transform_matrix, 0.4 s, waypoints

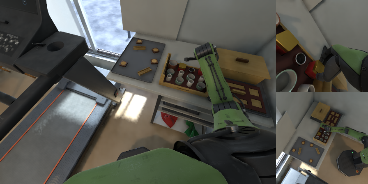R 510 -555 83, -24 -38 -89, 79 -61 5, 37, tips 15 21 124, 24 75 126, 6 72 125, -10 43 56. Base. Camera 118 -18 601, 52 -14 -84, -26 -97 0
matrix: 0.566 0.789 -0.239 0.510 0.692 -0.612 -0.382 -0.555 -0.448 0.051 -0.893 0.083; gripper: 0.037; thumb: 0.015 0.021 0.124; index: 0.024 0.075 0.126; middle: 0.006 0.072 0.125; ring: -0.010 0.043 0.056
base: 0.000 0.000 0.000

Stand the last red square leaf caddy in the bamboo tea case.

matrix: 0.554 0.799 -0.235 0.509 0.698 -0.599 -0.393 -0.557 -0.454 0.054 -0.889 0.078; gripper: 0.022; thumb: 0.017 0.038 0.121; index: 0.023 0.063 0.123; middle: 0.006 0.066 0.123
